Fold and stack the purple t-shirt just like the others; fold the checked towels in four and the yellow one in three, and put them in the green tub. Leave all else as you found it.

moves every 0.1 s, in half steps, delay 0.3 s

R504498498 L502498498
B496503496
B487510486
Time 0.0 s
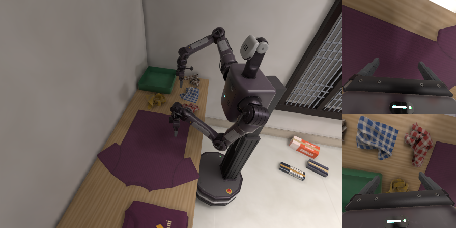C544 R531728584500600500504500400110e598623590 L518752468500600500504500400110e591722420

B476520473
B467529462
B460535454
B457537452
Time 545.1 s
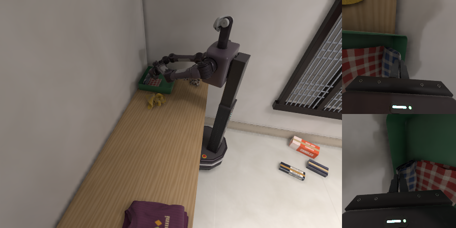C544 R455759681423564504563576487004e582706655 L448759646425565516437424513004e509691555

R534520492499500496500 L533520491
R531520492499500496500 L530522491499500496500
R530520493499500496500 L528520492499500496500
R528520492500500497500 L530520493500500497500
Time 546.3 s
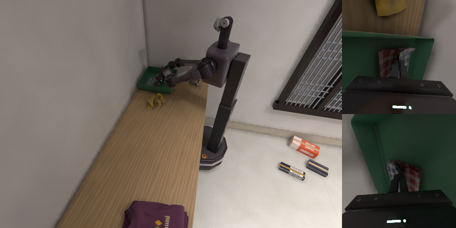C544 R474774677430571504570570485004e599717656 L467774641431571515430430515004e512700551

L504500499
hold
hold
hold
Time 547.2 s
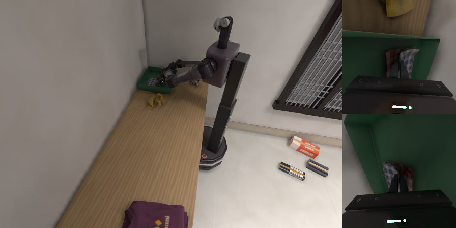C544 R477776676430572504571569486004e600718656 L469776641432572514430431515004e513701551

R504494499500500500514 L503494497501500501518
R506494497 L504494496
R507492496 L506492497
R509494497 L509494497
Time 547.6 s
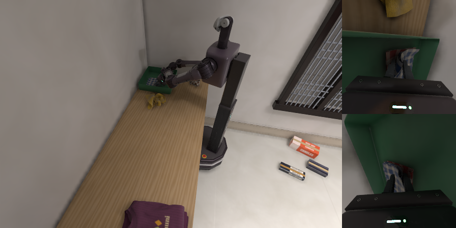C544 R477775676430572504571569485024e601718656 L470776641432572514430430515024e513701551

R508494500 L510496496
R514492500 L513494496
R521488499 L517488495e499498501
R524482496 L521482493
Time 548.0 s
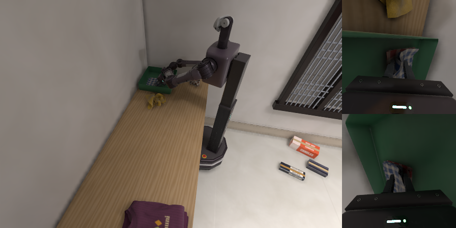C544 R478775676430572504571569485024e602718656 L471775641432572515430430515024e512701550

R523476497 L521476493
R521474496e514506497 L521474493
R517470495 L518470493
R511464492501502501500 L516460487
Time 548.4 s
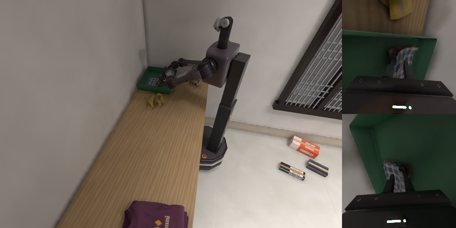C544 R483771676430572504571569485024e608720657 L475771640432572515430430515024e512701548

R507456490501504501500 L513452482500500503500
R504448485500504503500 L507442470501500504500
R502442479501504504500 L505434459503500506500
R500442475503504503500 L501434449501500507500
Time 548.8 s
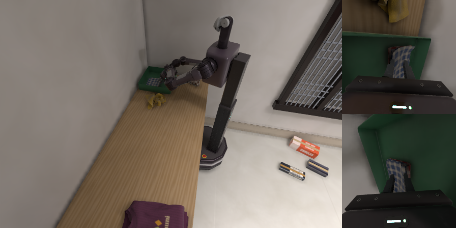C544 R486763675430571505570570485024e611721657 L478763638431571515431430515024e511703544

R502446473501504501500 L501442443501498507500
R503456475500504500500 L505454442500498506500
R506468480500506497500 L509466441500500506500
R510472485500506497500 L511474436501500504500
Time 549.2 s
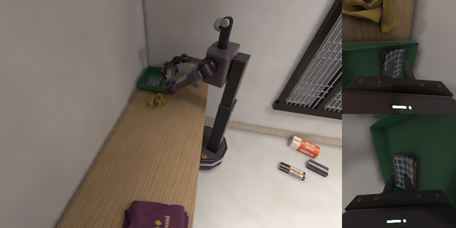C544 R486751670429570508568571483024e612721657 L479749627428568516434426514024e511706533

R514474483499506496500 L514476431501500504503
R516478482500506494500 L515478424500500506500
R516482482500504494500 L515482421500500506500
R519488485499504496500 L515488424501498504500
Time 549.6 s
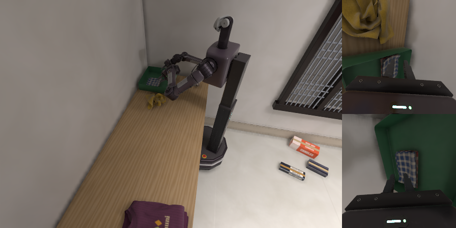C544 R488745667431571511569570480024e611722655 L481743613426565516436424513024e513709519

R517492489499506496503 L515492432501498504500e509490444
R513494493 L512496452e505490462
R507498496 L506498472
R504500499 L504498487
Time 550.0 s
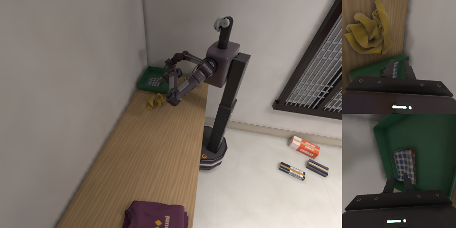C544 R491742663434574513570567477024e611723653 L484740597423562517439422512027e515708504

R503500500500500500503
hold
hold
hold
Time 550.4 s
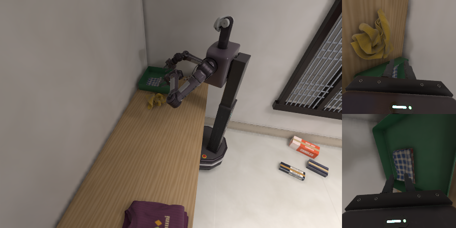C544 R492742663434574514571567476027e611724652 L485739593423562516439422513027e516707500

hold
R501498499
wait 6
R503494500 L501496499
R503486500e494490494 L501486499e494486503
R501474499e496474496 L503474500e494470503
R503462500e496462501 L503462500e496460504
R504452501e493458501 L501452499e503462503
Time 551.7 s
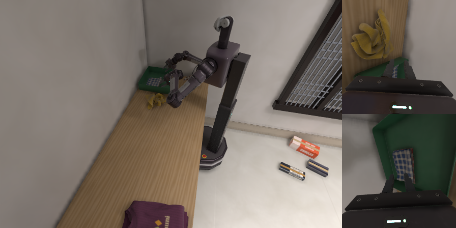C544 R492741663434574514571567476027e611723651 L485739593423562516439422513027e516706500

R503446500e490456498 L503446500e507466502
R501450499e490456498 L503450500e506464503
R501456499e494456500 L501456499e499460504
R503458500e496456501 L501458499e496456504
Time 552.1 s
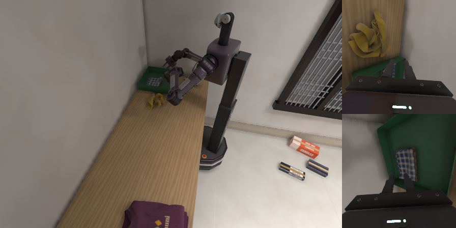C544 R492732663434574514571567476027e611714651 L485730593423562516439421512027e517698500

R503460500e497456503 L503458500e494454503
R503456500e496456501 L501454499e497458503
R501456499e496456501 L501456499e497458503
R501456499e496456501 L503458500e497458503
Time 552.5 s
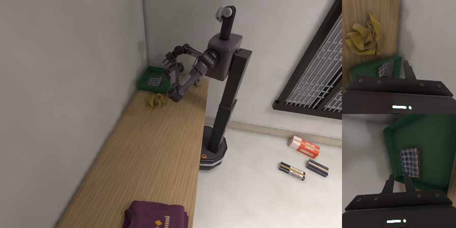C544 R492722663434574514571567476027e610705651 L485720593423562516439422512027e517689500

R503458500e496458501 L501458499e497458503
R503458500e496458501 L501456499e497458503
R503458497e497456503 L503458500e496456504
R503462497e499456504 L503462500e493452504
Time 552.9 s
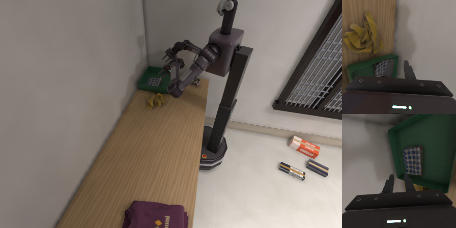C544 R492713663434574514571567476027e610695651 L485711593423562516439422512027e517680500

R503472500e503458506 L503472500e486448505
R503486500e501474504 L503484497e490466504
R503494500e497492503 Le494490503
R503498500e494502500
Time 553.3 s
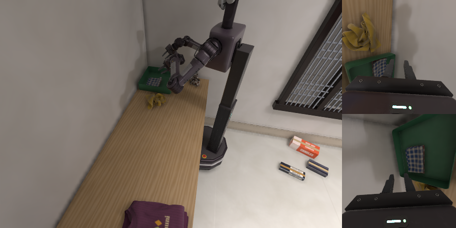C544 R492704663434574514571567476027e611686651 L485702593423562516439421512027e516669500

hold
hold
hold
R510500499500502497500 L506498497503500500500
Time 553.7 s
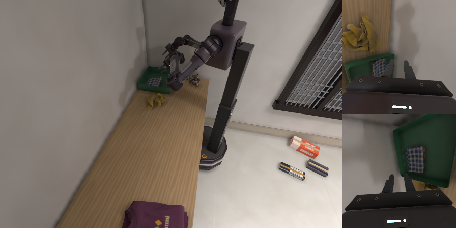C544 R492704663434574514571567476027e611686651 L485701593423562516439422513027e516669500

R521506499499506496500 L507498496506502497500
R538516499496510493500 L511500492510502493500
R552526499495512486503 L517500486516504490500
R565534498493516482500 L520500483521506488500
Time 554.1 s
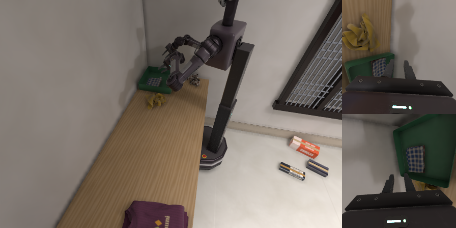C544 R493704663436575514571566475027e612686651 L486701593424562517439422512027e516667499

R572540500492518480504 L521502482524506485500
R569540502493518482500 L520504480524504485500
R562540504493518482500 L519506482521504485500
R561542505492518483500 L520506483521504485500
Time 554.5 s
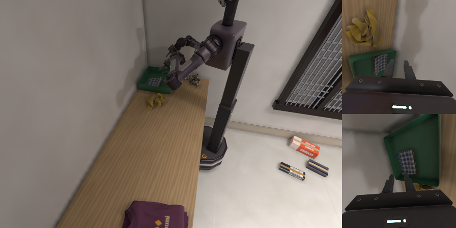C544 R505711663446582517575556465029e616690643 L489702590430565528433426504027e509652490

R562546506492518480504 L521508482524504485500
R561548508492520480500 L520506483527506485500
R556550509492520480500 L520504483527506485500
R554552512493518482500 L520506486527504485500
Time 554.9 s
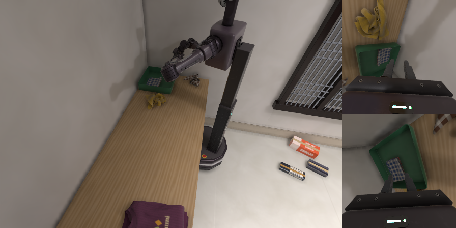C544 R519720664460590518576543451036e619693634 L493703586438567542425435493027e510635479

R551554515493514484503 L520508489526504486500
R549556519495512486500 L520510489524506485500
R545558520496512487500 L521512488524506485500
R544560519496514487500 L519514488526504486500
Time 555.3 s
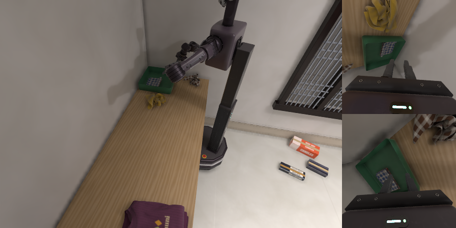C544 R531732666476596517573529438039e622694630 L497705582448563557417446484027e517631469

R544562522494514489504 L519518488524504485500
R542564523494512489500 L519520488524506485500
R538566525495512486500 L517520489524506485500
R532562524496512487500 L516518490523504486500
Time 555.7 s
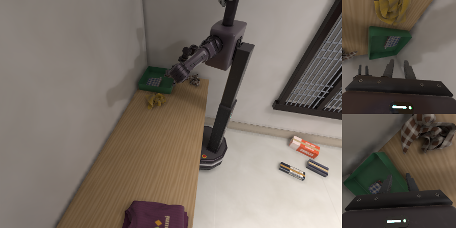C544 R541745670488598515569519430043e627693635 L500708579457557570411460478027e522628465

R525554523496510490500 L514516492520504489500
R517540517496506493500 L511512494514504492500
R513524510499504496500 L509508497510502493500
R507512504 L506504497
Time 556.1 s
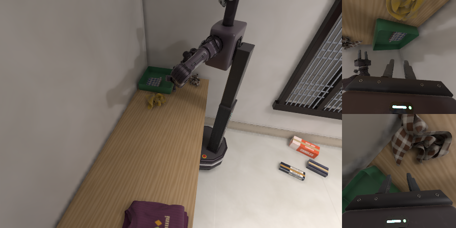C544 R548760676499599512564510424042e628692641 L503712577466548581406474475027e523629465

R504504501500502500500
hold
hold
hold
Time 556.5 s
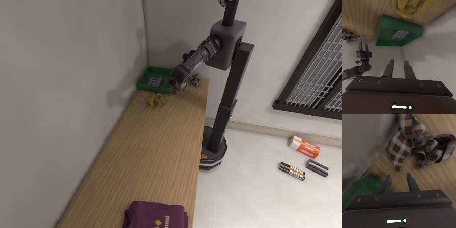C544 R550765678502599511562507422042e627691642 L504714576469544584405480475027e522630465

hold
L503498503
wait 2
L503500500
R504502501
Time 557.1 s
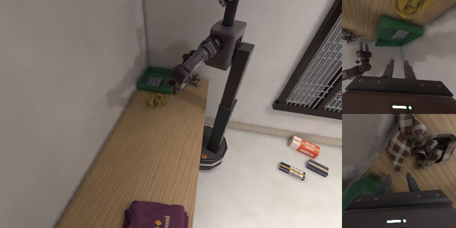C544 R550765678502599511561507421042e627691642 L504714576469544584405480475027e522630465

R504508501
R504518504499502499500
R506526506499502499503
R506532506499502499500
R507536507497504497500 L503498500
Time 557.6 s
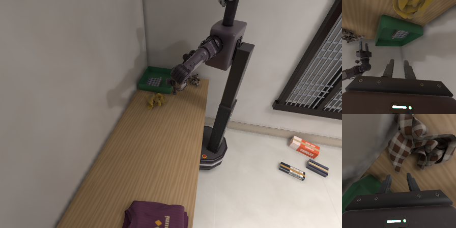C544 R550767678503599510561507421042e627691643 L504714576469544584405480475027e522630465

R507538507497504497500
R507538507499504499500
R506534506499502499500
R507526504499502499500
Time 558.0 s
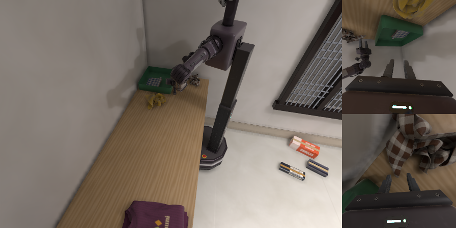C544 R551774680505600508559504420043e624690646 L504714576469544584405480475027e522630465

R506518503
R504510501
R503504500
hold
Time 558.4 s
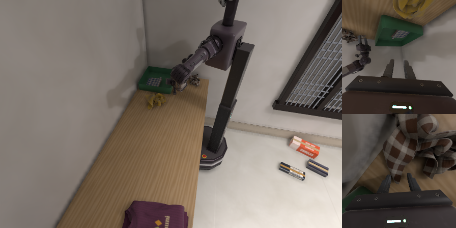C544 R552782681507600507558502418045e622689648 L504714576469544584405480475027e522630465

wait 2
R503500500
R503502500
R503504500
R503504500
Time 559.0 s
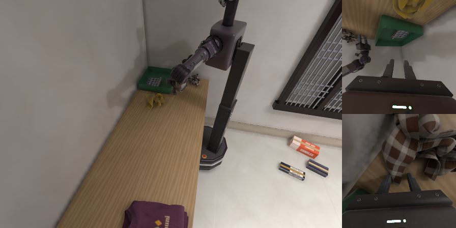C544 R552783681507600507558502418045e622689648 L504714576469544584405480475027e522630465

R503504500499502499493
hold
R500498500
hold
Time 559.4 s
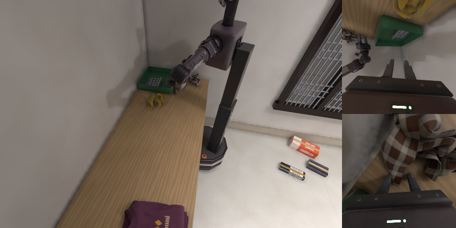C544 R552784681507600507558502418045e621689648 L504714576469544584405480475027e522630465

R503500500
R503502500
R503504500499500501492
R501504499
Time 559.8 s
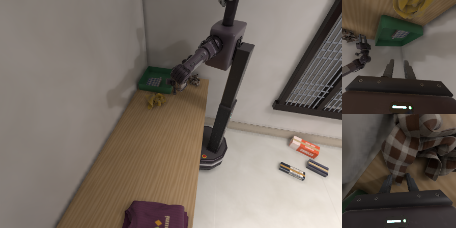C544 R552784681507600507557501418038e621689648 L504714576469544584405480475027e522630465

R503504497500500500500
hold
R503504500500498500493
R501506499
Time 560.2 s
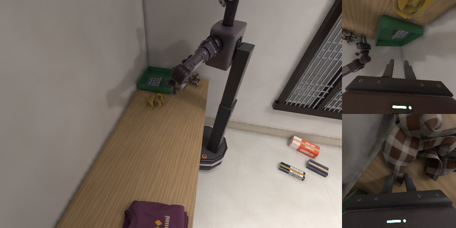C544 R552784681506600507557502418031e621689648 L505714576469544584405480475027e522630465

R503504497499500499500
hold
R504504499500500500497
R504504499500500500490
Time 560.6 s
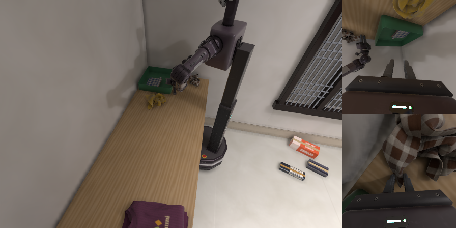C544 R552784681506600507558502418024e620689648 L505714576469544584405480475027e522630465

R506504497499500499495
R504504496
R503504497499500499495
R503506497
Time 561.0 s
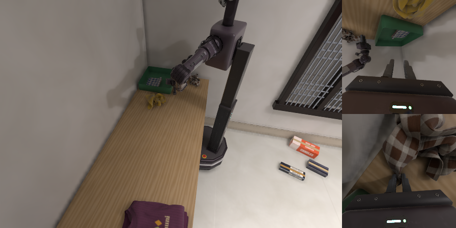C544 R551784681506600507557502418014e620689648 L504714576469544584405480475027e522630465

hold
R503504497
hold
R504506499
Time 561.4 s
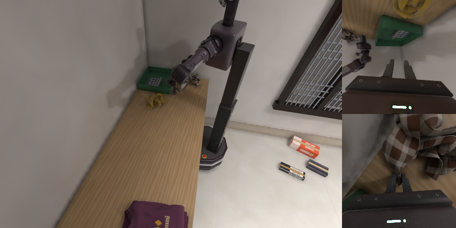C544 R551784681507600507557502418010e620689648 L505714576469544584405480475027e522630465

hold
hold
R506506497500500500495
R503506497500500500495
R503506497500500500495
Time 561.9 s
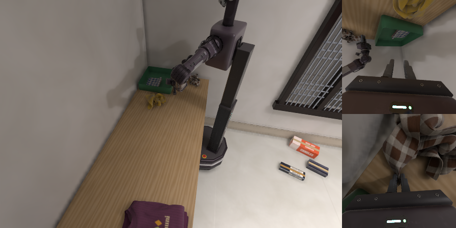C544 R551784681507600507557502418010e620689648 L505714576469544584405480475027e522630465

hold
hold
hold
hold
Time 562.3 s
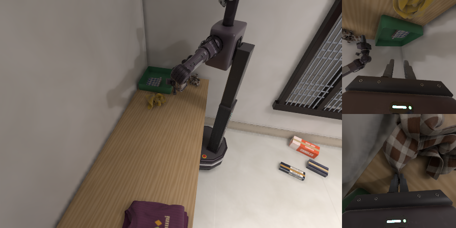C544 R551784681507600507557502418004e620689648 L504714576469544584405480475027e522630465

R506504497497500500490
hold
R506506497
hold
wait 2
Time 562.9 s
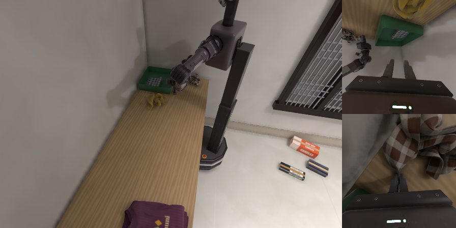C544 R551784681506600507557502418003e620689648 L504714576469544584405480475027e522630465

R506504497
hold
R506506497
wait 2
Re497502491
R504506499500500500500e499508476
Re499512467
Re499512465
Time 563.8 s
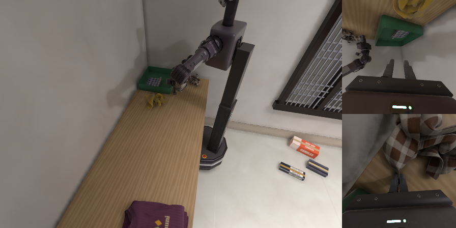C544 R551784681506600507557502418003e620689647 L504714576469544584405480475027e522630465

Re496512465
Re493510467
Re489506469
R506504497e489504474
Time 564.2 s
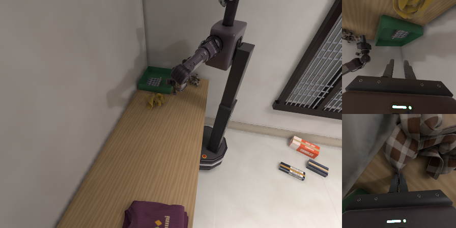C544 R551784681506600507557502418003e620692640 L505714576469544584405480475027e522630465

R506502497e495502486
R506496497e502502493
R503486497500502503500
R501474499
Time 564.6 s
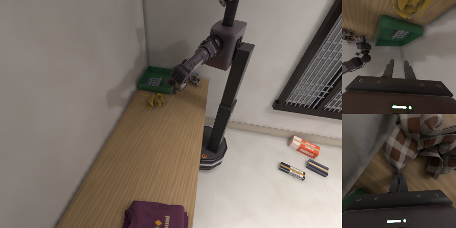C544 R551784681506600507557502418003e619693634 L504714576469544584405480475027e522630465

R501466496499502504500
R500458494500502506500
R500454492500502506500
R497452491500502506500
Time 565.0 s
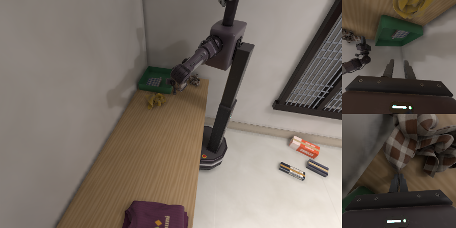C544 R551779680504600506556503417003e622694632 L504714576469544584405480475027e522630465

R497450491500504506500
R496444490500506508500
R495440486500508514500
R492434480500510520500
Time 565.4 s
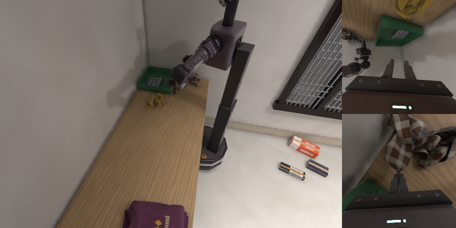C544 R550768678500600507554506416003e626694628 L504714576469544584405480475027e522630465

R489426477501512521500
R489422474500512520500
R489420474500512520500
R486420474501510521500
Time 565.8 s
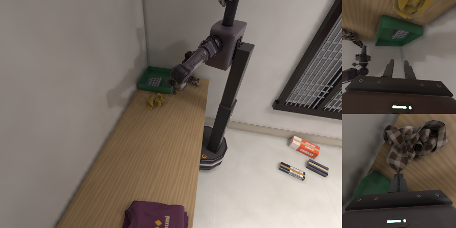C544 R548753674487599508546513412003e629695618 L504714576469544584405480475027e522630465

R486422474500510520500
R488424473500512520500
R486426474500512520500
R483426474500510520500
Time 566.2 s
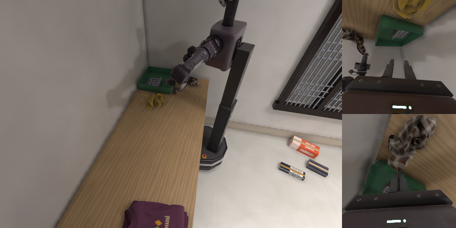C544 R545735668473596509536519409003e631694608 L504714576469544584405480475027e522630465

R482426476500510520500
R481428474500510520500
R479428473500510520500
R481430474500508517500
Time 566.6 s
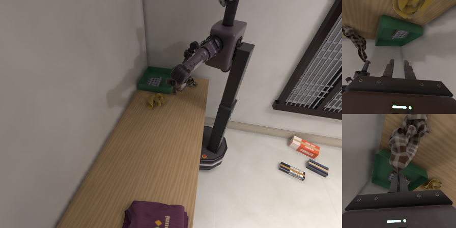C544 R541719662459591512525524406003e632693602 L504714576469544584405480475027e522630465

R482438476501508516500
R485450481500508514500e514506531
R492466489498504510500e505504520
R496480493500502506500e501502513
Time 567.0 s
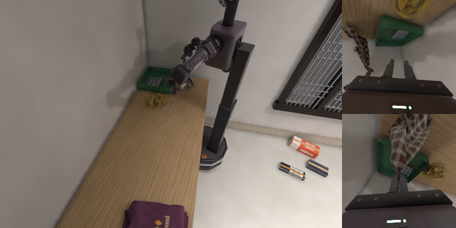C544 R536704656449584516515527405003e635693605 L504714576469544584405480475027e522630465

Re501500507
hold
hold
hold
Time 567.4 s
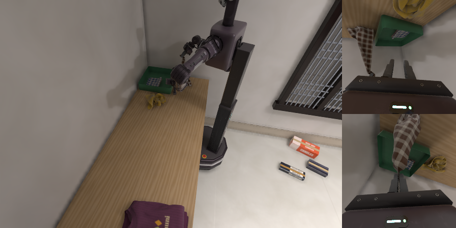C544 R534699654445582517511528405003e637694608 L504714576469544584405480475027e522630465

hold
hold
R504500504
hold
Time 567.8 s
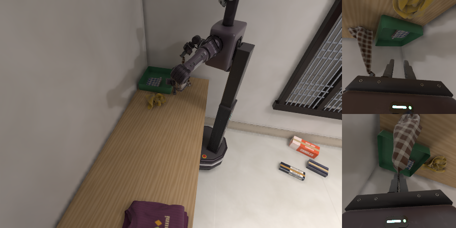C544 R534699654445582517511527405003e636694608 L504714576469544584405480475027e522630465

hold
hold
hold
hold
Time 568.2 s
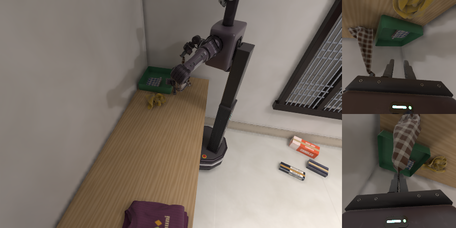C544 R534699655445582517511527405003e636694607 L504714576469544584405480475027e522630465

hold
hold
hold
hold
